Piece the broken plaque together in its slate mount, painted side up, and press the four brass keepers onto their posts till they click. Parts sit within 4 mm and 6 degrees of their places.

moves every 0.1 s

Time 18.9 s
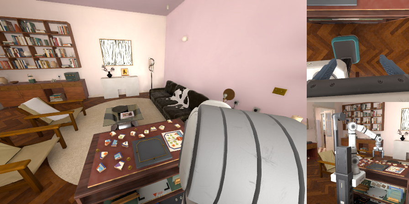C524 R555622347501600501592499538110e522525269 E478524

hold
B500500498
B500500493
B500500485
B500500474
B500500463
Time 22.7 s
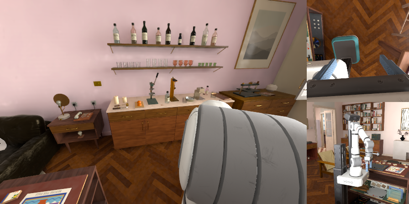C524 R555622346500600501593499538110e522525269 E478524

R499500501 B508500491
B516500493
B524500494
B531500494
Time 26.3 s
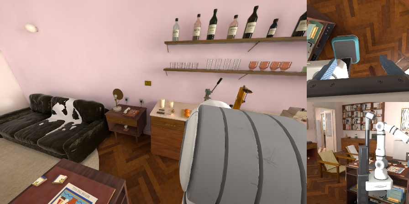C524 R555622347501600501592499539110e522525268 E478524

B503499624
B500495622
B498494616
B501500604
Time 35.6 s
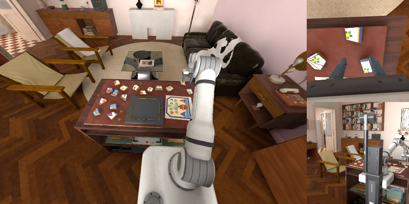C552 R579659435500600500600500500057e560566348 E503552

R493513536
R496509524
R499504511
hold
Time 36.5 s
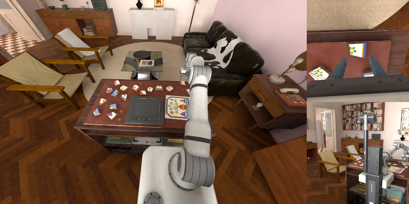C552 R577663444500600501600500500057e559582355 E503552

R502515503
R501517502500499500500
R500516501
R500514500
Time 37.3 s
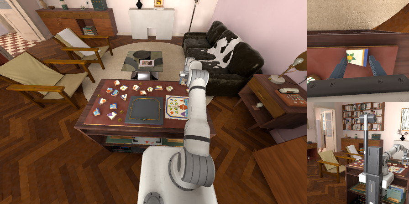C552 R578672445500600501600500501057e560588357 E503552

R500500500500500500488
hold
hold
hold
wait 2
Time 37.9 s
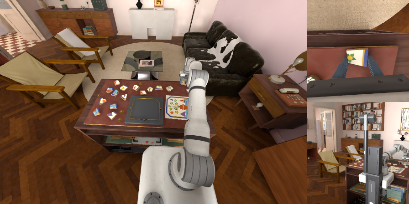C552 R578673445500600501600500501048e560589357 E503552

R500495499
R500490499
R500484500
R499480499
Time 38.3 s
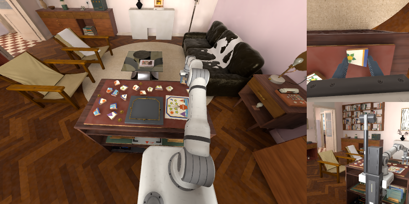C552 R578668445500600501600500501048e559587357 E503552

R494477494
R488476487
R478481476
R470487467499499500500
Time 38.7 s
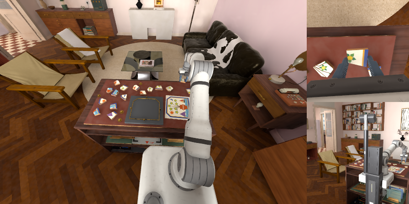C552 R571660438500600501600500501048e556573352 E503552

R464493460
R462497457500499500500
R461499456500499501500
R461499456499498501500
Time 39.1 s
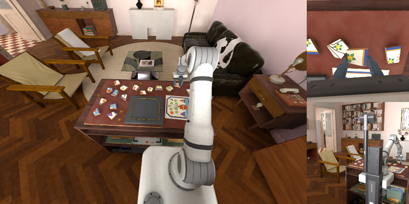C552 R555659421500600501600500503048e549554342 E503552

R461500457
R461500457499499500500
R461499457500499500500
R461499457500499500500
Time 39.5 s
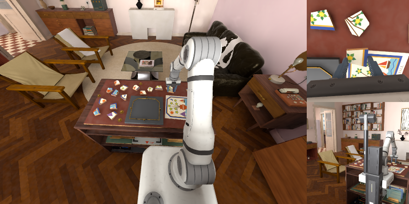C552 R539659403500600501600500505048e540542332 E503552

R461500457499498500500
R461502457
R462504458
R462505458500499501500
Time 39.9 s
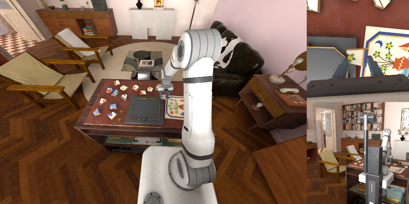C552 R522660385500600501600500507048e532535323 E503552

R463505460
R466505462500498500500
R474504471
R483503481
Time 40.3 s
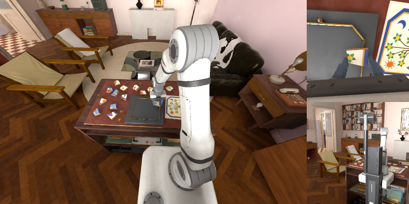C552 R509662371500600501600499509048e526531316 E503552

R493502492
R498501497
R500500500
hold
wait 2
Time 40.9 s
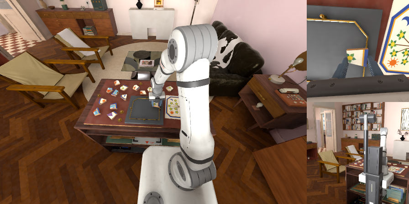C552 R508662370500600501600500509048e524531315 E503552

R499502501
R499505501
R499507501500500501500
R499507501
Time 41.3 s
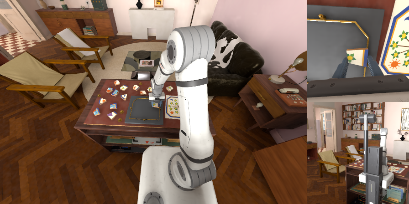C552 R508665370499600501600501509048e524532316 E503552

R500506501
R500505500
R500505500
R500504500
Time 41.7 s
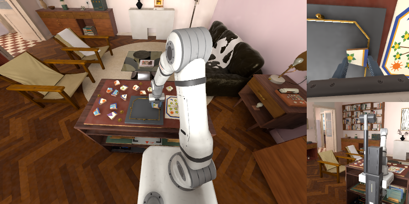C552 R508667370499600501600501509048e524533318 E503552

R500504500
R500504500
R500504500
hold
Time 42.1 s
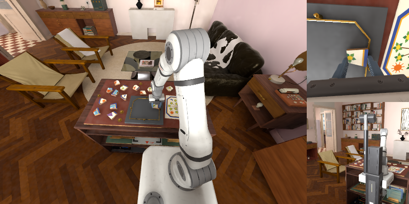C552 R508669371499600501600501509048e523534319 E503552

R500501499
R500500499500500500510
R500500500500500500505
hold
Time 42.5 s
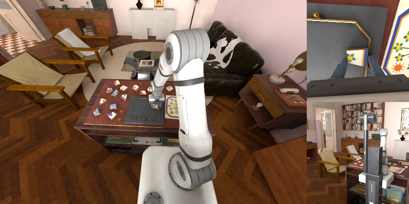C552 R508669371499600501600501509054e523534319 E503552

hold
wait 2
R500495500
R500490499
R500483499
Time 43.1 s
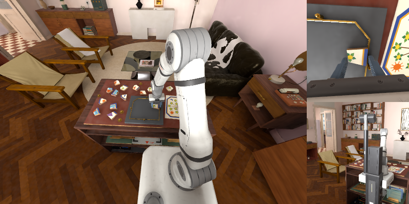C552 R508667370499600501600501509053e524533318 E503552

R500478501
R498480507500499500500
R496486515500497500513
R493494527500495500500
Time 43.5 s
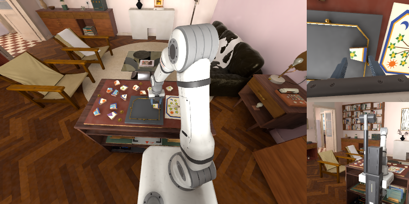C552 R507659373499600501599501511053e525530315 E503552

R491499538500493500500
R490501544500492500500
R489501547500492500500
R489501548500492500500
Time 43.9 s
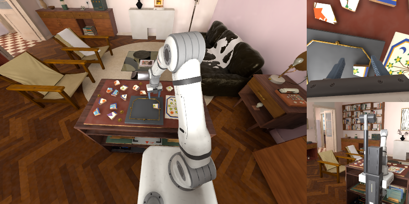C552 R503659391499600500598501521066e522538324 E503552

R489503548501492500500
R489506548501492500500
R488508547501491500500
R489510546500492500500
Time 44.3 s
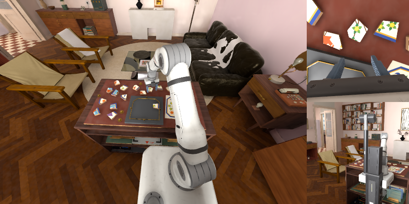C552 R498661411500600501594500533066e519550337 E503552

R490510542500493500500
R493507532501494500500
R495504521501496500500
R498501510501498500500
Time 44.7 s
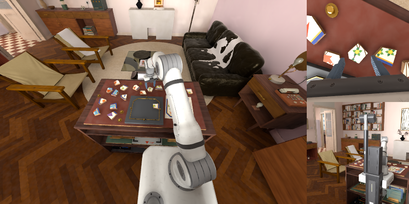C552 R495664425500600500591500541066e517563345 E503552

R499501503
hold
hold
R500503500
